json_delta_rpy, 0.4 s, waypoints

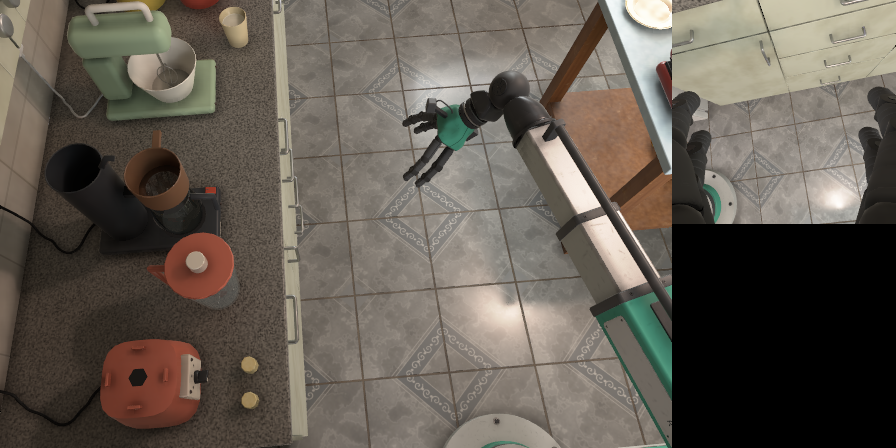R 774 341 128, -1 63 -78, 98 -14 -12, 126, tips 18 -74 147, 18 74 147, -18 74 147, -18 -74 147. Camera 206 549 1095, 39 -2 -92, -8 -100 -1

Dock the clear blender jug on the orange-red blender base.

{"arm": {"position": {"x": -87.8, "y": 103.7, "z": 53.2}, "rotation": {"roll": 16.8, "pitch": -3.6, "yaw": 7.5}}}
